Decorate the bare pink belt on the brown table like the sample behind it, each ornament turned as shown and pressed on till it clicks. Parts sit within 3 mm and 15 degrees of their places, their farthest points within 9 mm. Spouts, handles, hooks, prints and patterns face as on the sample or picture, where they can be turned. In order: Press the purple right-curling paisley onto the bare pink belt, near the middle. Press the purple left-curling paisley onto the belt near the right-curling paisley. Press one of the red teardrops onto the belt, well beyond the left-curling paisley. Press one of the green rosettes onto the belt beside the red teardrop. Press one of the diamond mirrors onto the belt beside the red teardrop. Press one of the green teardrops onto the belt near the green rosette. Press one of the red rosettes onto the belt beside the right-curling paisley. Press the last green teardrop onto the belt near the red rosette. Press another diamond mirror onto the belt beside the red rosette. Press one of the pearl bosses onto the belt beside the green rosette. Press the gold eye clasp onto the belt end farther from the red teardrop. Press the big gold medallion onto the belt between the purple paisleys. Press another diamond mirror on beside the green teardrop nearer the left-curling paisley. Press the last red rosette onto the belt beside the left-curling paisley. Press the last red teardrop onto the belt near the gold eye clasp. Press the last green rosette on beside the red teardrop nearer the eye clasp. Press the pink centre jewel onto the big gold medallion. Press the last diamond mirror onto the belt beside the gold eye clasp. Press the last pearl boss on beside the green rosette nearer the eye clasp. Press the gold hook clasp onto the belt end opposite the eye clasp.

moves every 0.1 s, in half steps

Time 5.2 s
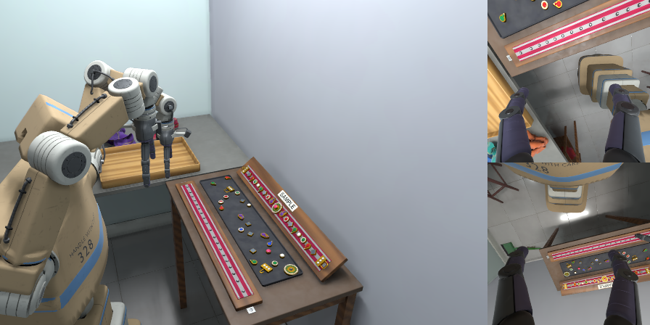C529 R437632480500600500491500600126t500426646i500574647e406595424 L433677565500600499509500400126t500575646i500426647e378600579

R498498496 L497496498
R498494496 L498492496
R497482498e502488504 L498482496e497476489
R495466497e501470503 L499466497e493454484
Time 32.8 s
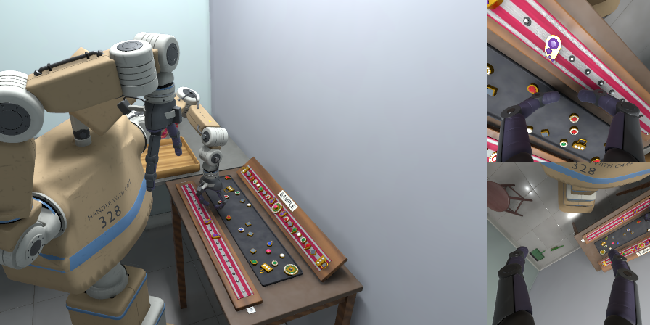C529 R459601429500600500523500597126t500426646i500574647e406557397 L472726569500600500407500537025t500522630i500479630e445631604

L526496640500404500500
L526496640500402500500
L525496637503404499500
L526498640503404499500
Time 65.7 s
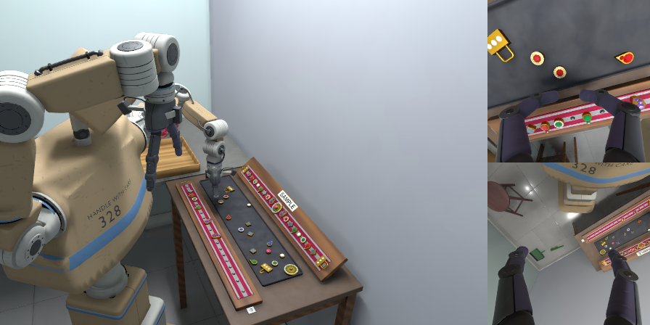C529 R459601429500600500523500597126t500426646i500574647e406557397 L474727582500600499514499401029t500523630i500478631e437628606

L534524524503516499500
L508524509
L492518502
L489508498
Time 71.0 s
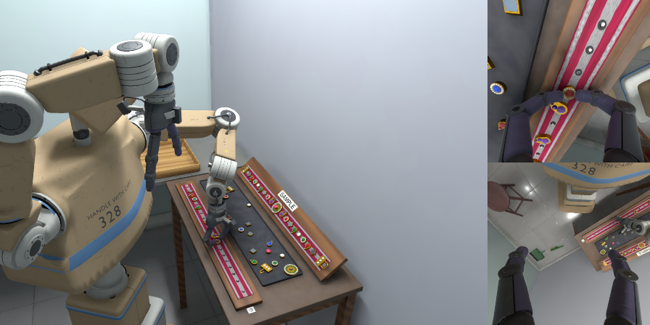C529 R459601429500600500523500597126t500426646i500574647e406557397 L479731520500600500433500426016t500517630i500485630e484636566

L497516501t500490495i500516492
L497514501t500487494i500522489
Lt500484492i500526485
Lt500483492i500527485
L497510501t500487494i500521489
L497502501t500496498i500508497
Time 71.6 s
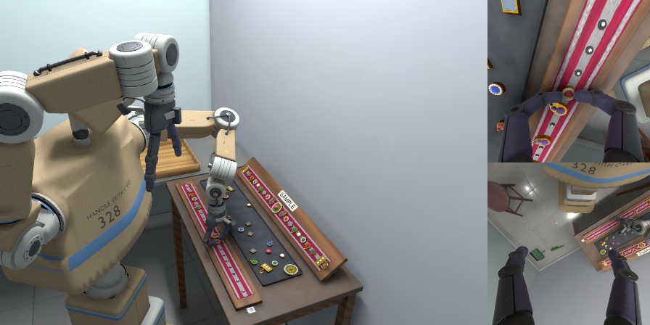C529 R459601429500600500523500597126t500426646i500574647e406557397 L479731519500600500433500425016t500517628i500484629e484637566

L497494498t500501500i500499500
L497488498t500503500i500497500
L498482496t500503500
L505478491t500503500i500497500
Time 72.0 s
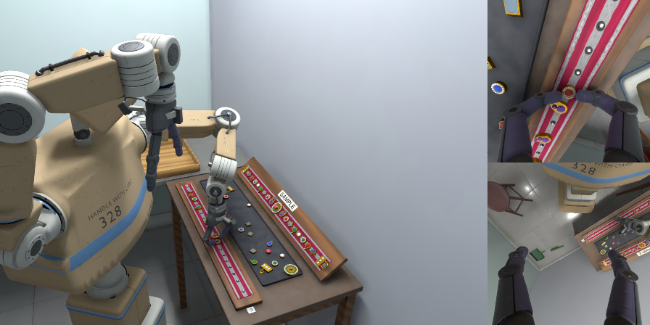C529 R459601429500600500523500597126t500426646i500574647e406557397 L479730519500600500433500426020t500519629i500482629e484636566

L518478485501498498500t500502501i500497501
L546480469501496498500
L572484451500496500500t500501501
L589490438500494500500i500499501
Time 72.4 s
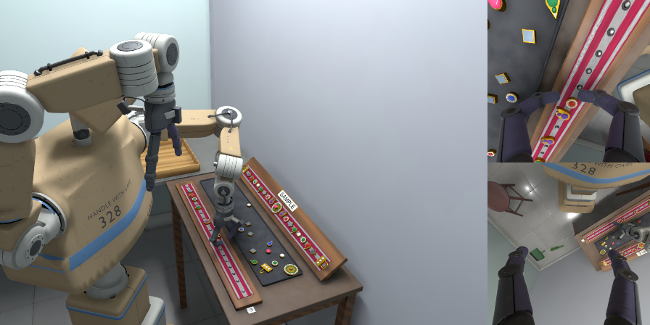C529 R459601429500600500523500597126t500426646i500574647e406557397 L486727515500600500435500424024t500521629i500480630e486633560

L598496434500494500500
L593500436501494498500
L584506442499496497500
L558514460499496497500
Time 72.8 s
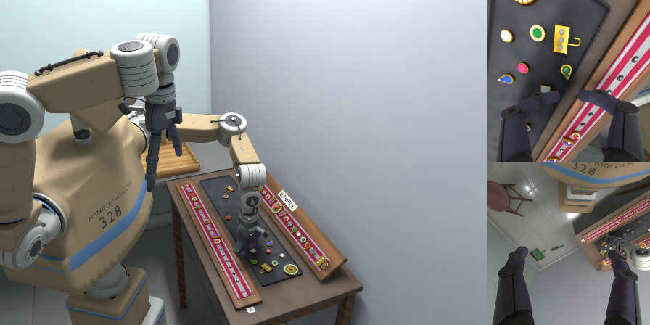C529 R459601429500600500523500597126t500426646i500574647e406557397 L508727501499600500438500422025t500521630i500479630e490633544

L534522478
L508522493
L496518502
L493508505
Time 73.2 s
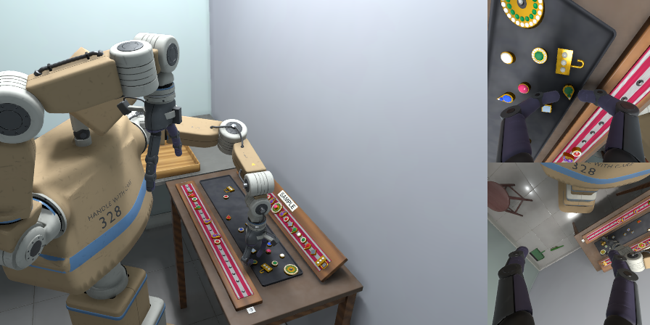C529 R459601429500600500523500597126t500426646i500574647e405557397 L512732498500600500439500421025t500521630i500479631e490636539

L496502502
hold
hold
Lt500495500i500505500
L496500500
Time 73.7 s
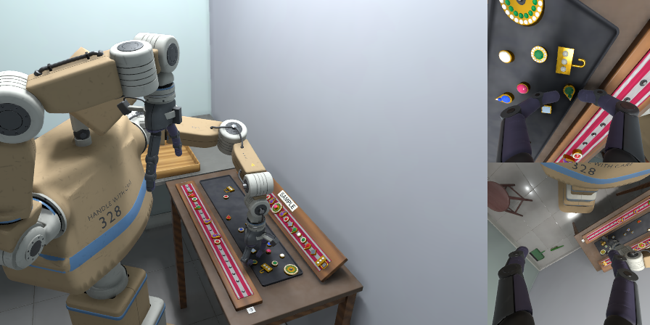C529 R459601429500600500523500597126t500426646i500574647e406557397 L512732498500600500439500421024t500521630i500480631e490636540

L497502501i500505500
L497504501t500497500i500504500
L498502499t500498499i500506497
L498502499t500499500i500501500
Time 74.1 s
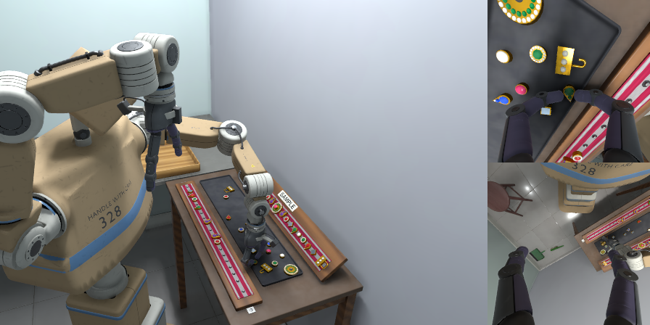C529 R459601429500600500523500597126t500426646i500574647e406557397 L512733498500600500439500421013t500516629i500486630e490637540

L500500504t500498498i500507497
L504500509t500502501i500499501
L511498518t500500501i500498501
L515498522
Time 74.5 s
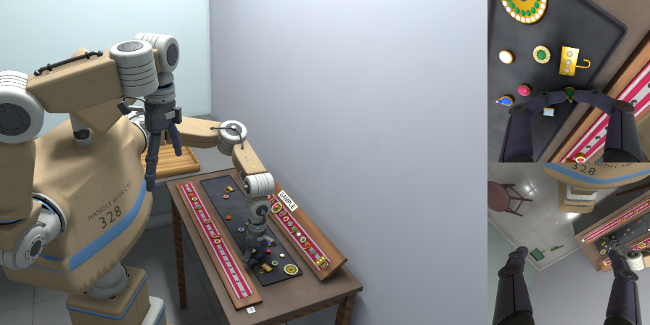C529 R459601429500600500523500597126t500426646i500574647e406557397 L513734500500600500439500421011t500516629i500488629e490637540

L513498521i500497502
L510496515
L503490506i500499501
L499488502
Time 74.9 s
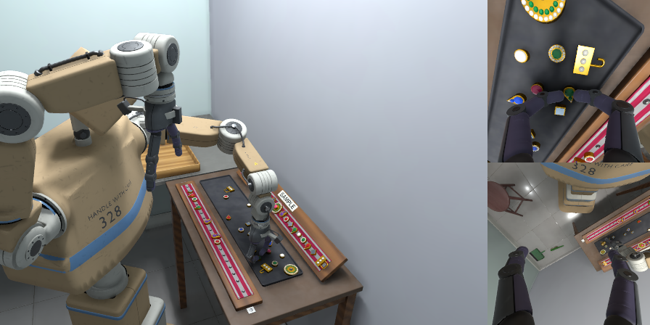C529 R459601429500600500523500597126t500426646i500574647e406557397 L516734503500600500439500421013t500515630i500486631e490637542

L497488498
hold
L498496499
hold
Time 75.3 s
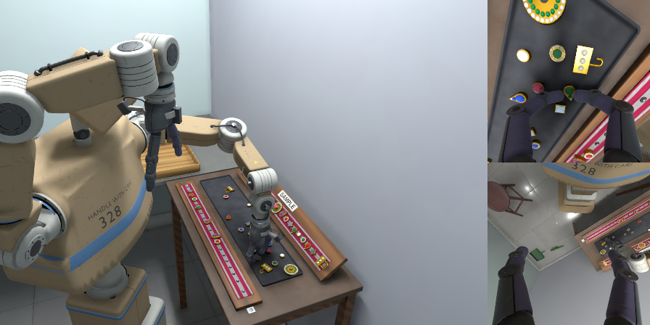C529 R459601429500600500523500597126t500426646i500574647e406557397 L516732503500600500439500421013t500515630i500485631e490636542

Lt500506500i500494500
L497494498500498500500t500507500i500493500
L497492498500494500500
L498494499500488500500
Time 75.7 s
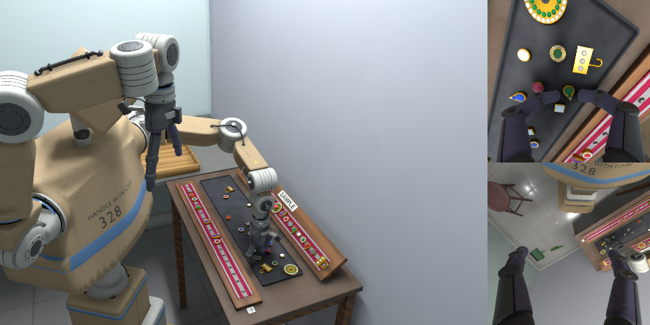C529 R459601429500600500523500597126t500426646i500574647e406557397 L515732503500600500441500419026t500521630i500479631e490636542

L497496501500482500500
L497500501500484500500
L497502501500490500500
L498504499
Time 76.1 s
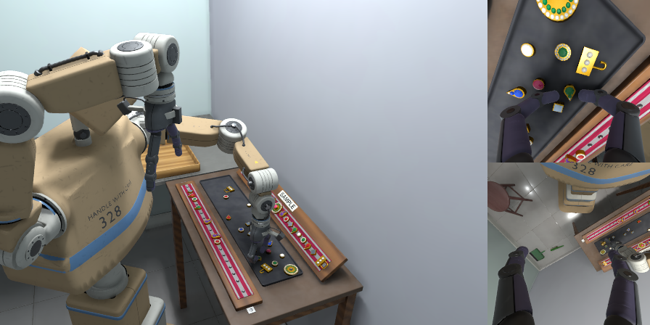C529 R459601429500600500523500597126t500426646i500574647e406557397 L516733503500600500449500414027t500522630i500478631e490637543

L496502500
L496500500
hold
hold
L498502499t500493500i500505500
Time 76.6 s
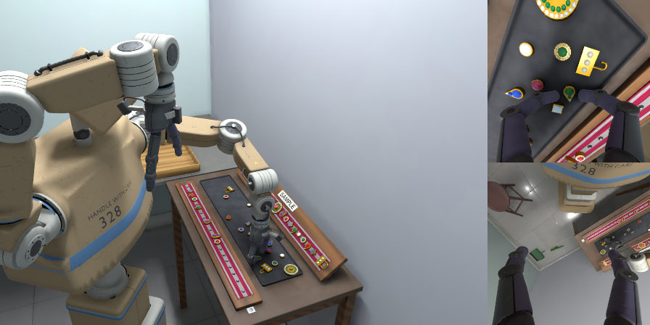C529 R459601429500600500523500597126t500426646i500574647e406557397 L515733503500600500449500414027t500522630i500478631e490637543

L498506499
L496506500i500505500
Lt500497500i500505500
Li500505500
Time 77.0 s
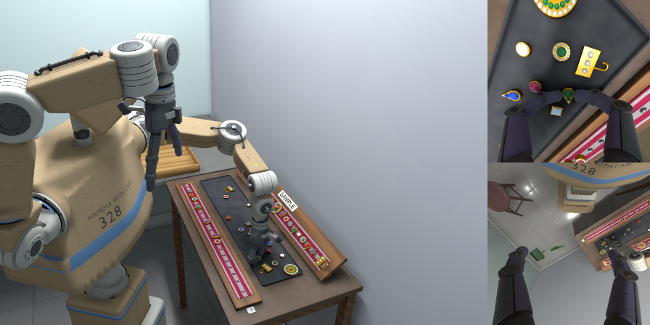C529 R459601429500600500523500597126t500426646i500574647e406557397 L515735503500600500449500414015t500515630i500484631e490638542

L498496499t500503500i500501500
Lt500500498i500505497
L498496499
L498484499t500496498i500507497
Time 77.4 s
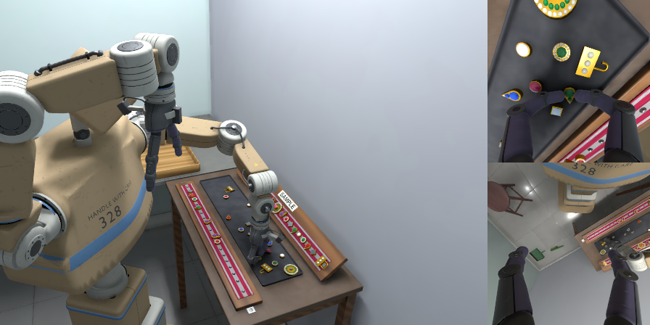C529 R459601429500600500523500597126t500426646i500574647e406557397 L515735503500600500449500414014t500517629i500486630e490638542

L497472501
L488464500501492498500t500495498i500507497
L477460500500482500500t500494498i500508496
L455466502500462500500t500494497i500509495
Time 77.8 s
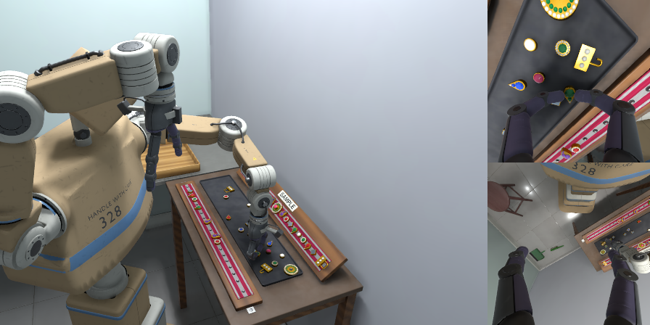C529 R459601429500600500523500597126t500426646i500574647e406557397 L513728503500600500454500411013t500516630i500486630e490635545

L435476501500444500500t500493497i500510495e498486524
L416488502500428500500t500492496i500511494e498484520
L407494502500420500500i500512494e498486515
L408498503499420502500t500491495i500513493e498496511
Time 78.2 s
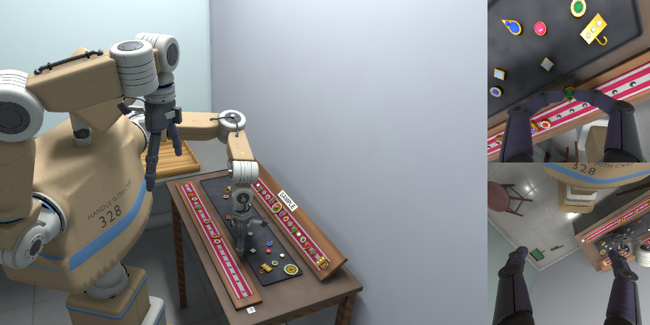C529 R459601429500600500523500597126t500426646i500574647e405556397 L498725504501600500499500400013t500516630i500486631e489632550

L420502502499430502500e500498504
L443502502499448502500t500490494i500514492e500500500
L466504499500470500500i500515492e501502494
L484504500500486500500
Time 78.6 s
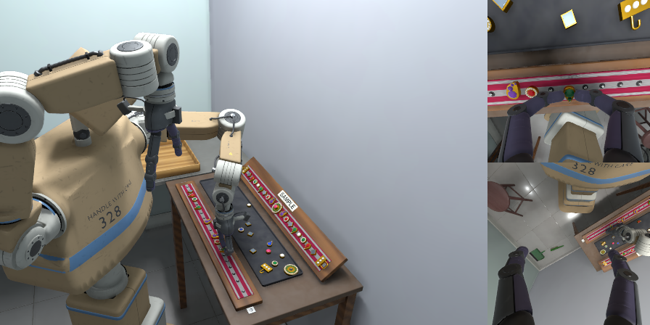C529 R459601429500600500523500597126t500426646i500574647e406557397 L486726504501600500536499407013t500516630i500486631e489632551

L494504499t500493496i500510495
L498500499501500503500t500495497i500508496
hold
L498496499500500500500
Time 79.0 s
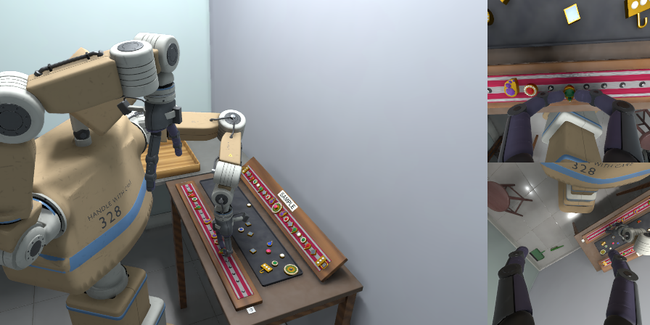C529 R459601429500600500523500597126t500426646i500574647e406557397 L485727504500600500538500407013t500516630i500486631e489632550

hold
L497498501
hold
L497504498
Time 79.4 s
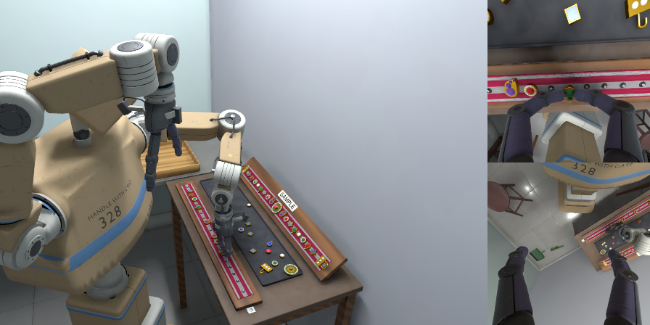C529 R459601429500600500523500597126t500426646i500574647e406557397 L485727504500600500538500407013t500516630i500486631e489632551

L497508498i500507497
L497510498
L498508499
L498508499
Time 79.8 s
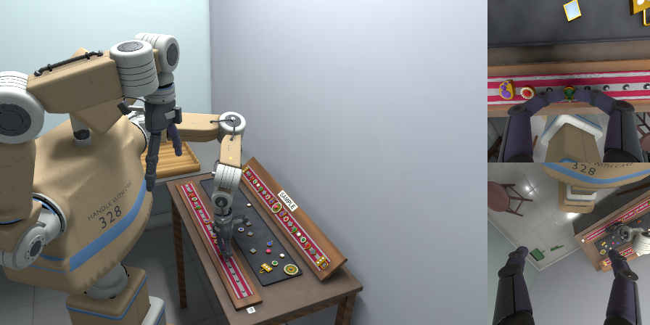C529 R459601429500600500523500597126t500426646i500574647e406557397 L485730504500600500538500407013t500516630i500486631e489634550

L497508501
L497514501
L497518501i500508496
L497518501t500493497i500511495
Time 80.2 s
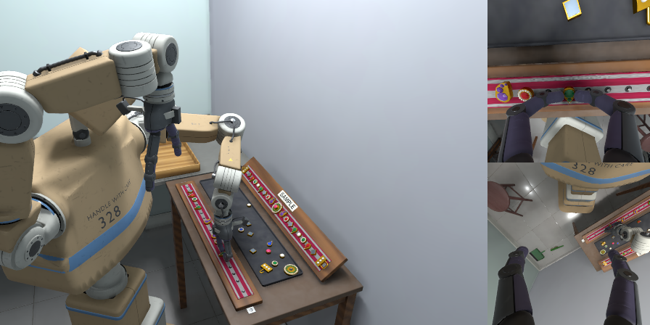C529 R458601429500600500523500597126t500426646i500574647e406557397 L485731504500600500538500407014t500516628i500485629e489635550

Lt500490496i500516493
Lt500487494i500521489
Lt500485493i500524487
L497512501t500488494i500520490
L497504501t500496498i500508497
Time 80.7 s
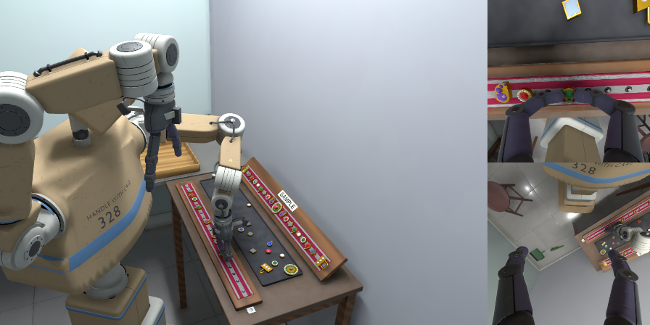C529 R458601429500600500523500597126t500426646i500574647e406557397 L485731504500600500538500407014t500516628i500485629e489635550

L497494501t500501500i500499500
L498488499t500503500i500497500
L500482500t500504500i500496500
L507478504500496500500t500503500
